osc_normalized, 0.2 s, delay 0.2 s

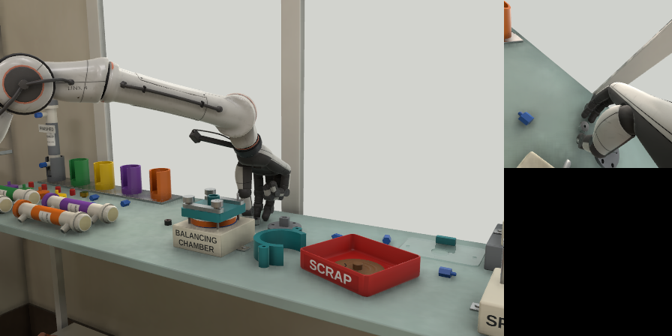R 701 -384 25, 0 0 -100, 100 -5 0, 37, tips 21 37 176, 34 95 178, 9 95 178, -14 57 94, -30 56 84. Camera -391 -882 375, 89 41 -19, 42 -91 -1

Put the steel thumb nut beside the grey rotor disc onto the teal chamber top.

[0.000, 0.000, 0.000, 0.000, 0.000, 0.000, 0.50, 0.000, 0.000, 0.000, -0.001, -0.017, -0.001, 0.000, -0.022, 0.002, 0.000, 0.000, 0.000, 0.000, 0.000, 0.000]
